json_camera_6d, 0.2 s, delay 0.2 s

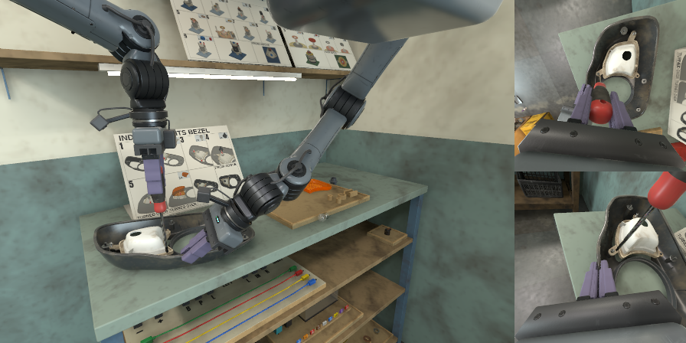R -147 179 574, -75 64 17, -34 -59 73, 6. L -211 28 557, 0 96 27, -20 -27 94, 32. Base. Camera 1217, -2 -96 -26
{"right": {"position": [-0.147, 0.179, 0.574], "rotation": [-0.568, -0.489, -0.662, -0.341, -0.593, 0.730], "gripper": 0.006}, "left": {"position": [-0.211, 0.028, 0.557], "rotation": [-0.980, 0.054, -0.190, -0.198, -0.269, 0.943], "gripper": 0.032}, "base": [0.000, 0.000, 0.000]}

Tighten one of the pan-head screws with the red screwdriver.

{"right": {"position": [-0.147, 0.180, 0.575], "rotation": [-0.568, -0.483, -0.666, -0.341, -0.598, 0.725], "gripper": 0.000}, "left": {"position": [-0.211, 0.028, 0.556], "rotation": [-0.505, 0.220, -0.835, -0.863, -0.131, 0.487], "gripper": 0.000}, "base": [0.000, 0.000, 0.000]}
